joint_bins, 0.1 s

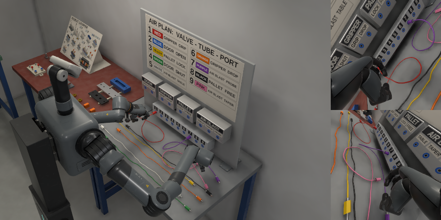R joints 18 58 -29 100 71 -47 -28, 588 -277 77, 13 -1 -99, 64 76 7, 9, tips 18 28 107, 26 64 109, 6 44 75, -13 40 67. L joints 4 32 -34 122 -5 -77 32, 514 175 116, 13 22 -97, -98 17 -9, 8, tips 17 -29 107, 25 -63 109, 6 -44 75, -13 -40 67. Torso joints 763. Base. Camera -334 -1164 1485, 47 61 -63, 79 -61 0

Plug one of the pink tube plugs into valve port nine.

139 121 124 115 143 120 96 25 128 128 128 128 128 128 128 128 128 128 128 128 117 128 140 127 132 134 138 22 128 128 128 128 128 128 128 128 128 128 128 128 127 128 128 128
